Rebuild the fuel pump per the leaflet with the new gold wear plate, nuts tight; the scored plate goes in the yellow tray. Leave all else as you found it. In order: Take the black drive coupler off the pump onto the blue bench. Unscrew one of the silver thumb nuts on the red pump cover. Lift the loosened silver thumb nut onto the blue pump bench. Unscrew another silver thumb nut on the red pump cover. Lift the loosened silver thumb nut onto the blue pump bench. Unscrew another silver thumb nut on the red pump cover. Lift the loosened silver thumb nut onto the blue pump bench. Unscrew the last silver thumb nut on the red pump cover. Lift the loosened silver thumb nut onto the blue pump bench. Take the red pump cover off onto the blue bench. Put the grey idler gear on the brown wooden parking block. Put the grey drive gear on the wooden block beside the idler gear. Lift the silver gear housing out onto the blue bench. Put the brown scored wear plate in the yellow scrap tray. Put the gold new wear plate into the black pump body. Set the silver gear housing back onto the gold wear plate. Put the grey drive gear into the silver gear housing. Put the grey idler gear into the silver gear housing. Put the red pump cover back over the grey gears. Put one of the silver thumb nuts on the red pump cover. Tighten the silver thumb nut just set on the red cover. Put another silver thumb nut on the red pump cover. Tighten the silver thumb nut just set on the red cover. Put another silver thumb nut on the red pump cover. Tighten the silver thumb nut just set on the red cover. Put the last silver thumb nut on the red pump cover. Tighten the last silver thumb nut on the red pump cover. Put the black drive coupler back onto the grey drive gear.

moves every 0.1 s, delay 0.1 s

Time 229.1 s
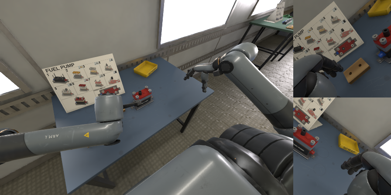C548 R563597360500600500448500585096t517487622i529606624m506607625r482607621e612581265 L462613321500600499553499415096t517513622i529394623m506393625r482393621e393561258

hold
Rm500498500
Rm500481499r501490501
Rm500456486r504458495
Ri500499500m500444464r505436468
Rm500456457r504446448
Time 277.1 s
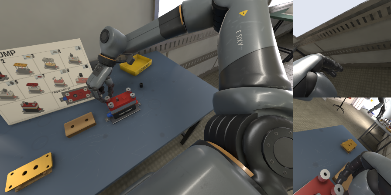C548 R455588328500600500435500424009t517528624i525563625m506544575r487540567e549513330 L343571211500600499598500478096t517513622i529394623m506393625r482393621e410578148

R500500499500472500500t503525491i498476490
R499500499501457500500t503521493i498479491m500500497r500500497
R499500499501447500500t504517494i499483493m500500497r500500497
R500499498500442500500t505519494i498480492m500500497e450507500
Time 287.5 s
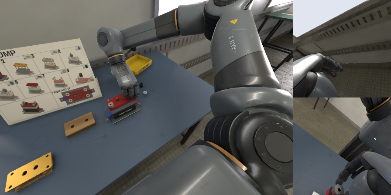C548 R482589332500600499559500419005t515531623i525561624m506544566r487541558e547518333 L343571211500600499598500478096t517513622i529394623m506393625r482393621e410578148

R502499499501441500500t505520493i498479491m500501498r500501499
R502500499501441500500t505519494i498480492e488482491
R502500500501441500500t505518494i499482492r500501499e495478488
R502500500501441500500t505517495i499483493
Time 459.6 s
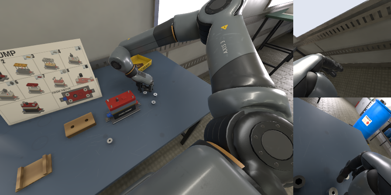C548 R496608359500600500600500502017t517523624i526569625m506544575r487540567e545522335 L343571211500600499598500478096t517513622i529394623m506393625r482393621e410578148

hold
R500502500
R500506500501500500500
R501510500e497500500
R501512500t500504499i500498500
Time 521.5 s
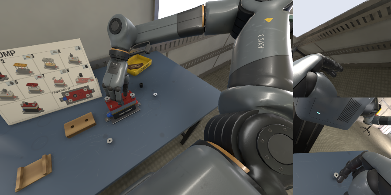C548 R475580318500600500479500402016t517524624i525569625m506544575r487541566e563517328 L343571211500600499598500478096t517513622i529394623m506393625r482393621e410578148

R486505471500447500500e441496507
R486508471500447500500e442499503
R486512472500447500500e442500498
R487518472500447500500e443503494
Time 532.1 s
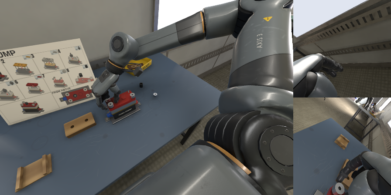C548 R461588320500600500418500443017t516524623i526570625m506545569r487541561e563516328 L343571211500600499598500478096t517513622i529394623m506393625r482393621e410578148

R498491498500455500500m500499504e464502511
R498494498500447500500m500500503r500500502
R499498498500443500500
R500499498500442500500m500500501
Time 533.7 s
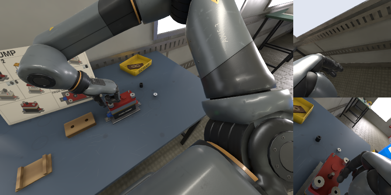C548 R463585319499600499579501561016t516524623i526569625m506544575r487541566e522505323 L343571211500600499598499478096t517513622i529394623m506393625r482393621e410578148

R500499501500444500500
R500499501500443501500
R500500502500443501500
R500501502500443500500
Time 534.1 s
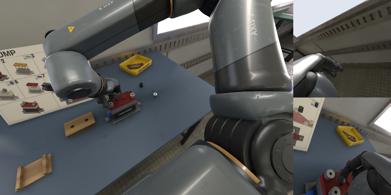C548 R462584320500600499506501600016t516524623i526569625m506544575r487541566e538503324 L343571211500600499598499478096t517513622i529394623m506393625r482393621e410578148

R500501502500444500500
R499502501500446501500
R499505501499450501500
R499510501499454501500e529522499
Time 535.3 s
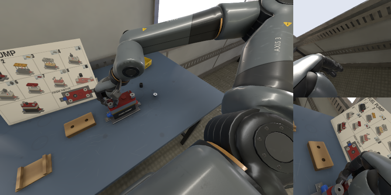C548 R462588320500600500405500532009t517528624i525563625m506544575r487541566e570518326 L343571211500600499598500478096t517513622i529394623m506393625r482393621e410578148

R501500499500540500500t503524491i498477489
R501499500500548500500t503522492i498478490m500500497r500500497e462478503
R501499500501553499500t504523492i498477490m500500497r500500497
R501499500501556499500t506523492m500500497
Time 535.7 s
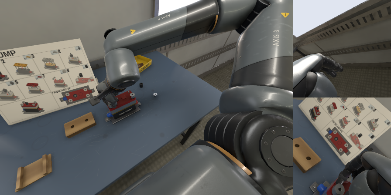C548 R462589320500600498434501575005t514531622i525561624m506544572r487541563e561512327 L343571211500600499598500478096t517513622i529394623m506393625r482393621e410578148

R501499499501557499500m500500497r500500497e439485498
R502499499501557500500t507523492i498479491m500500497r500500497
R501499499501557499500t507521493i498481492m500500497
R500499498500558499500t507520494i499483493m500500497r500501497e455504497
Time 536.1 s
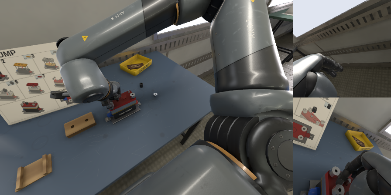C548 R463588320499600499512501599005t514530623i525560624m506544568r487541560e536506326 L343571211500600499598500478096t517513622i529394623m506393625r482393621e410578148

R500499498500557500500t507518495i499484494m500500497
R500500498500557500500t507517495i499485494m500500497e471502493
R499499499499557500500t506516496i499486495m500501498r500501499
R498499499499557500500t505515496i499488496e488509502
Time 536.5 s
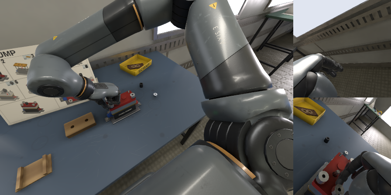C548 R463589318499600500583501556006t515530623i525560624m506544565r487542557e520508324 L343571211500600499598500478096t517513622i529394623m506393625r482393621e410578148

R498500500499558500500t505514496
R498500501500557500500t504512497i499488496r500501500
R498500501500558501500t504510497i499490496e513512511
R499500501499557501500
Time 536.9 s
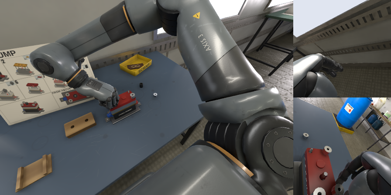C548 R462589318500600501597500474006t516530623i525562625m506545564r486542556e517513327 L343572211500600499598500478096t517513622i529394623m506393625r482393621e410578148

R499500502499557501500t504509498i499491497
R499500502499558501500t504512497i499489496
R499499502500558501500t504519494i498482493
R500500502500558501500t504520493i498481492
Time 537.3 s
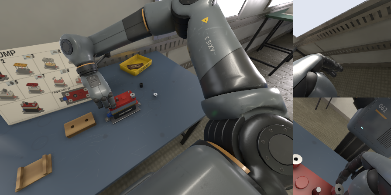C548 R461589318501600501544500410007t516530623i525562625m506545564r486543557e528516331 L343571211500600499598499478096t517513622i529394623m506393625r482393621e410578148

R500500502500559502500t504520493i498480492
R500499502499559502500t505520494i498481493e552493493
R500499502499556502500t506519494
R500499502500550501500
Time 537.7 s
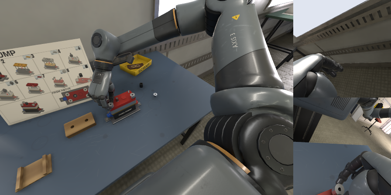C548 R461589319501600500461501408006t515531623i525561624m506545564r486543557e548515331 L343571211500600499598499478096t517513622i529394623m506393625r482393621e410578148

R500499501500539501500t504512497i499489496
R500500501500521502500t500502499i500498499
R500500500500508502500t500499500i500501500
Rt500499500i500502500
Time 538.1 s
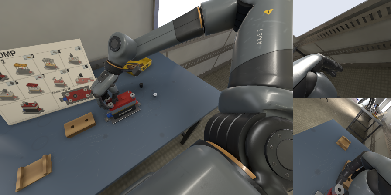C548 R461589320501600499418500442007t515530623i525561625m506545564r486543557e560512327 L343571211500600499598500478096t517513622i529394623m506393625r482393621e410578148

Rt500499500i500502500
Rt500498500i500503500
Rt501496500i500505500m500499503r500499503
Rt502495500m500500506r500498506
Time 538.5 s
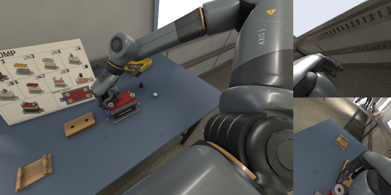C548 R461589320500600500417500444011t514527623i525564625m506545564r486543557e561512326 L343571211500600499598500478096t517513622i529394623m506393625r482393621e410578148

Rt502497500m500500506r500497507
R500498500500493500500m500500506r500498506
R500493500500477500500i500501500m500500505r500499504
R500490500501461500500m500499505r500500503
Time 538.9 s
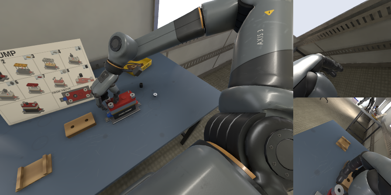C548 R461588320500600500422500437016t516524623i525568625m506544571r487540564e560513327 L343571211500600499598500478096t517513622i529394623m506393625r482393621e410578148

R499493499501450500500e460504511
R499496498500445499500e451503509
R499498498500443499500e449504506
R500500498500442500500
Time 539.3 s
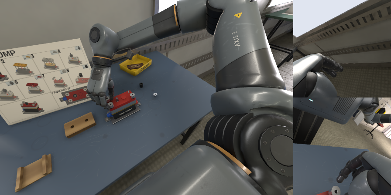C548 R461585319500600500486500401016t516523623i525569625m506543575r487540566e546514331 L343571211500600499598500478096t517513622i529394623m506393625r482393621e410578148

R501500498500443500500
R502500498501442499500e458499494
R501500499501443499500
R501499499501443499500
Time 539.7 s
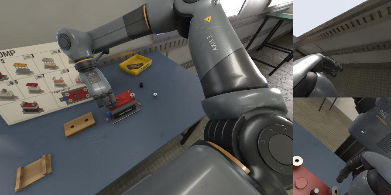C548 R461585318499600500566501425016t516523623i525569625m506543575r487540566e527516331 L343571211500600499598500478096t517513622i529394623m506393625r482393621e410578148

R502500499501443500500e480490489
R502500500501443500500e486480484
R503500501501442500500e493475482
R503499501501442500500
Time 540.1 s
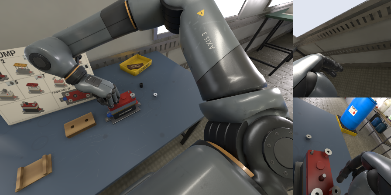C548 R462585318499600499600501501016t516523623i526569625m506543575r487540566e518511326 L343571211500600499598500478096t517513622i529394623m506393625r482393621e410578148

R502499501501443500500
R502500502501443500500e520485495
R502500502501442500500
R501499502501443501500
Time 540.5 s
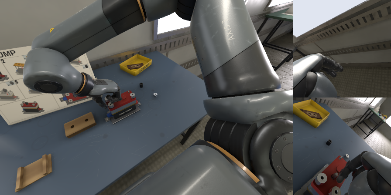C548 R463585319500600499564501577016t516523623i526569625m506543575r487540566e523504322 L343571211500600499598499478096t517513622i529394623m506393625r482393621e410578148

R500499502500444501500
R500500502500444500500
R500500502500443500500
R500501501500444501500
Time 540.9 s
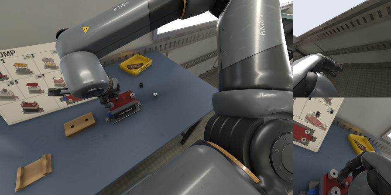C548 R462585320500600499484501599016t516523623i526569625m506543575r487540566e541503325 L343571211500600499598499478096t517513622i529394623m506393625r482393621e410578148

R499502501500446501500
R499503501500449501500e547523498
R499507501499454501500
R499510501499460501500t501502500i500498500
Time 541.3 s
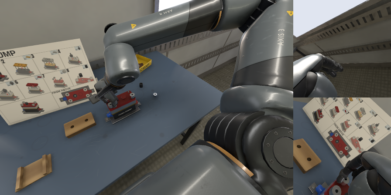C548 R462586320501600500418500558016t516523623i526569625m506543575r487540566e564513325 L343571211500600499598500478096t517513622i529394623m506393625r482393621e409578148

R499507501499476501500t500504500i499496500
Rt500504500
Rt500504500i500495500
R500501500t500503500i500496500
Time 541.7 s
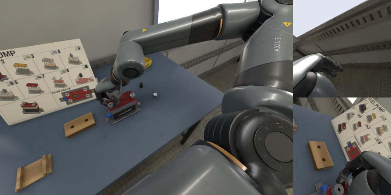C548 R462588320500600500405500531011t517527623i525565625m506543575r487540566e570519326 L343571211500600499598500478096t517513622i529394623m506393625r482393621e410578148

Rt500503500
R500501501500503500500i500496499
R501500500500517499500t501512497i499487496m500500498r500500498
R501500499499533499500t502521493i498479491m500500497r500500497e481482499
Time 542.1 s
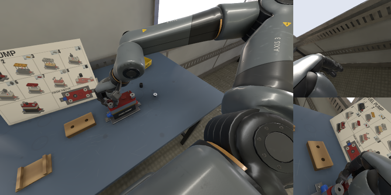C548 R462589320500600500407500536008t517529623i525563625m506543575r487540566e570519326 L343571211500600499598500478096t517513622i529394623m506393625r482393621e410578148

R501500499500544500500t503523491i498476489
R502500499501549500500t504522492i498477490m500500497r500500497
R502499500501554500500t506521493m500500497r500500497e446478502
R501499500500556499500i498478491m500500497
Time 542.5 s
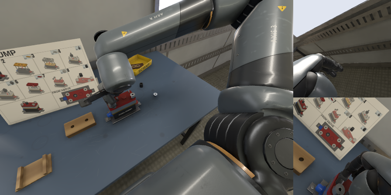C548 R462589320499600499449501586004t514531622i525561624m506544571r487540563e558510326 L343571211500600499598500478096t517513622i529394623m506393625r482393621e410578148

R501499499500557499500t506519494i498480492m500500497r500500497
R501499498501557499500t506517495i499483494m500500497e443494495
R501499498501557499500t506514496i499486495m500500497r500501497
R500500498500557499500t505511497i499489496m500500497
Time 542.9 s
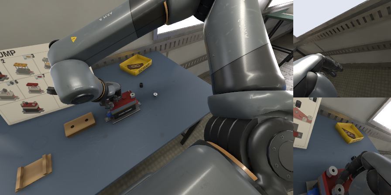C548 R463589319499600499531501595006t515530623i525561625m506544567r487540560e534505326 L343571211500600499598500478096t517513622i529394623m506393625r482393621e410578148

R499500498500557500500t504509498i499492497m500500497r500501498e468510499
R499500499500557500500t503506499i499494498m500501498r500501498e474504495
R499500499499557500500t503507499i499493498r500501499e482504496
R498500499499557500500t503509498i499492497m500501499r500501499
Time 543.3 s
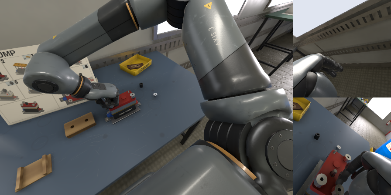C548 R462589318500600500592500539007t516529623i525561625m506544564r487542557e519508324 L343571211500600499598500478096t517513622i529394623m506393625r482393621e410578148

R498500500499557501500t503509498
R498500501500557501500t503507498i499492497e509512511
R498500501500557500500t503508498
R498500501500557500500t503511497i499489496
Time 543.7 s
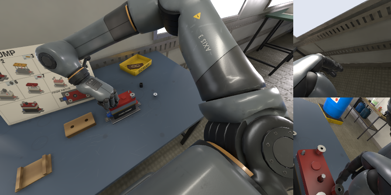C548 R461589318500600501590501456007t516530623i525562625m506545564r486542556e518513327 L343571211500600499598500478096t517513622i529394623m506393625r482393621e410578148

R499500502499557501500t503514496i499486495
R499500502499557501500t503516495i499483494
R499500502500557501500
R500500502500557501500t504516495
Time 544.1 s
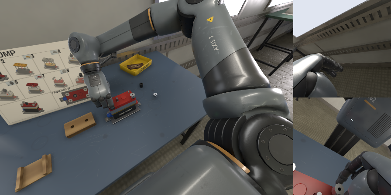C548 R461589319501600500526500403006t516530623i525561625m506545564r486542556e530516331 L343571211500600499598499478096t517513622i529394623m506393625r482393621e410578148

R500499502500557501500t504515496e550493495
R500500502500557501500i499485494
R501500502500553501500t505513496i499486495
R501499502500547501500t504512497i499488496
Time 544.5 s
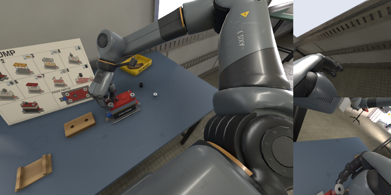C548 R461589320502600500445501417006t516530623i525561625m506545564r486542556e549514330 L343571211500600499598499478096t517513622i529394623m506393625r482393621e409578148

R500500501500532502500t502505499i500494499
R500500500501514502500t499500500i500500499
Rt499499500i500501500
Rt500499500i500502500
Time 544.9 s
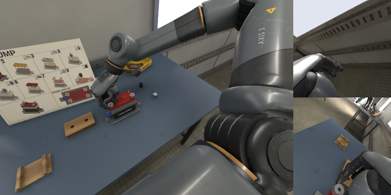C548 R461589320500600500417500444008t515529623i525562625m506545564r486542556e560511326 L343571211500600499598500478096t517513622i529394623m506393625r482393621e409578148

R500500500500500500500t500498500i500502500
Rt500496500i500504500
Rt501495500i500505500m500499505r500499504
Rt501497500m500500506r500498506
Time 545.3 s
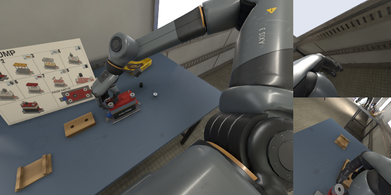C548 R461589320500600500417500444013t515526623i525565625m506545564r486542556e560511326 L343571211500600499598500478096t517513622i529394623m506393625r482393621e409578148

Rm500500506r500497507
R500496499500487500500t501500500m500500506r500499506
R500490499500470500500m500500505r500500504
R500491500500456500500m500499504r500501503
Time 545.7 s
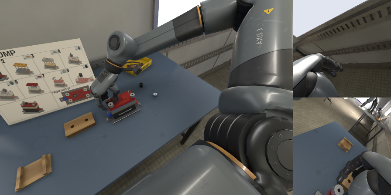C548 R461587320500600500426500433016t516524623i525569625m506544572r487540564e559512327 L343571211500600499598500478096t517513622i529394623m506393625r482393621e409578148

R499494499500447500500m500500502
R499498498500443500500r500500501
R500499498500443500500m500500501e450503505
R501500498500443499500
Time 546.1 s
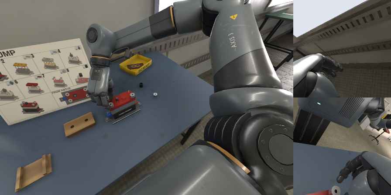C548 R461585319499600500496500400016t517524623i525569625m506544574r487540566e544515332 L343571211500600499598500478096t517513622i529394623m506393625r482393621e410578148

R501500498501443499500
R501500498501442500500
R501500499501442500500e467494489
R502500499501442499500
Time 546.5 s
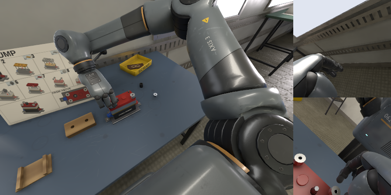C548 R461585318498600499573501431016t517524623i525569625m506544575r487540567e526517331 L343572211500600499598500478096t517513622i529394623m506393625r482393621e410578148

R503500499501443499500
R502499500501443500500e489478484
R502500501501443500500e496473482
R502499501502443500500
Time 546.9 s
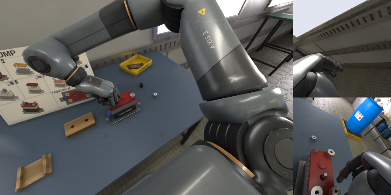C548 R462585318499600499600501509016t517524623i525569625m506544575r487540567e518511325 L343571211500600499598500478096t517513622i529394623m506393625r482393621e410578148

R502500502501442500500
R502500503501443500500e524486497
R502500502501444500500
R501499501500443500500
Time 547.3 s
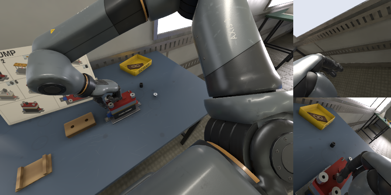C548 R463585319499600499558501582016t517524623i525569625m506544575r487540567e524503322 L343571211500600499598499478096t517513622i529394623m506393625r482393621e410578148

R500499501500443500500
R500500502500443501500
R500500502500443501500
R500501502500445500500
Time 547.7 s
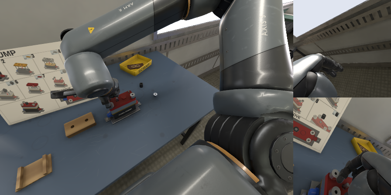C548 R462585320500600499476501597016t517524623i525569625m506544575r487540567e544504325 L343571211500600499598499478096t517513622i529394623m506393625r482393621e410578148

R499502501500447500500
R498505501499451501500e543523498
R498509501499455501500e531521499
R499509501499466501500t500505500i500495500
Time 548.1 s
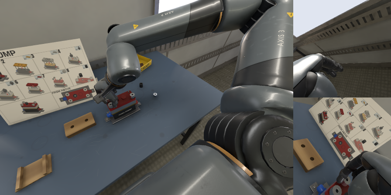C548 R462587320501600500415501552016t517524623i525569625m506544575r487540567e565513325 L343571211500600499598500478096t517513622i529394623m506393625r482393621e409578148

R500506501499484501500
Rt500505500i500495500
Rt500504500i500496500
Rt500503499i499495499
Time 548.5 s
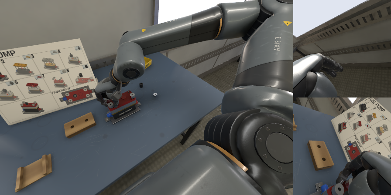C548 R462589320500600500405500531009t517528624i525564625m506544575r487540567e570518326 L343571211500600499598500478096t517513622i529394623m506393625r482393621e410578148

R500500501499500500500t501513496i499486495m500500497r500500498
R500500500499507500500t502522493i498478491r500500497
R501500500500524500500i498479491m500500497
R501500499500538500500t503522492i498478490m500500497r500500497
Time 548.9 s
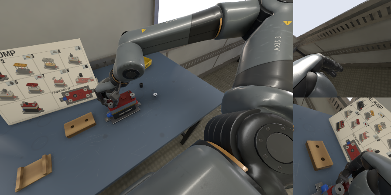C548 R462589320500600499408501540005t515531623i525561624m506544573r487540564e570518326 L343571211500600499598500478096t517513622i529394623m506393625r482393621e410578148

R501500500500547500500t505520493i498479491m500500497r500500497e464477502
R502499500500551499500t506518494i498481492m500500497
R502499500501554499500t507516495i498483493m500500497r500500497
R501500499501557499500t507515495i499484493m500500497e438484499
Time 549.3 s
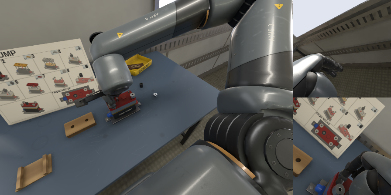C548 R462589320500600498456501590005t514531623i525561624m506544569r487540561e556510327 L343571211500600499598500478096t517513622i529394623m506393625r482393621e410578148

R501500499500557500500t506514496i499486495m500500497r500500497
R501499499500557500500t505513496i499487495m500500497r500501497
R500499498500558499500t505515496i499486495m500500497e453503496
R500500498500558499500t505516495m500501498
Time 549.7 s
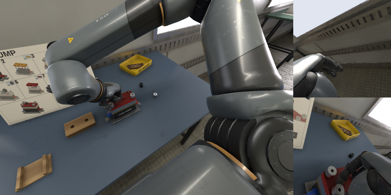C548 R463589319499600499539501592006t516530623i525561624m506544565r487541558e532506326 L343571211500600499598500478096t517513622i529394623m506393625r482393621e410578148

R499499498500558499500i499485494r500501499
R499500499499558500500m500501499r500502499e478505496
R499500499499557500500
R498499499500557500500t505518494i499484493e495508503
